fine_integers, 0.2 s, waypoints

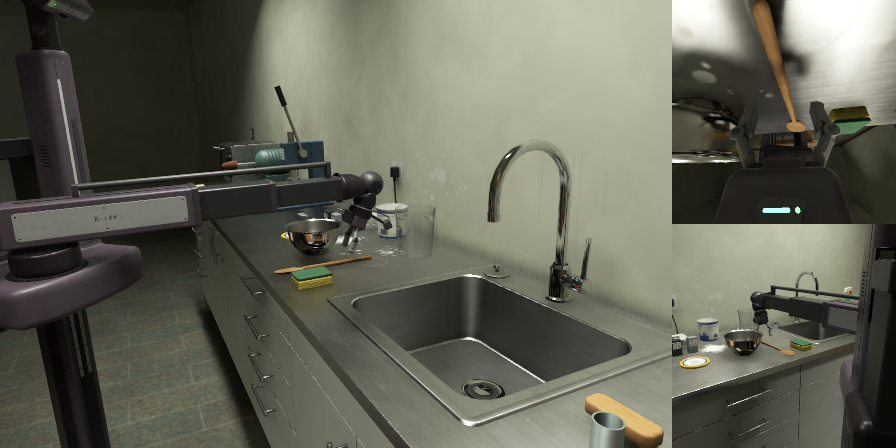R 567 537 957, -31 -24 -92, 60 -80 0, 56. Camera 1045 -699 1345, -37 90 -23, 93 37 -5
56723,53682,95688,28067,9380,-5653,5583

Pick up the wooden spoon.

56727,53702,93190,28015,9359,-5791,5582
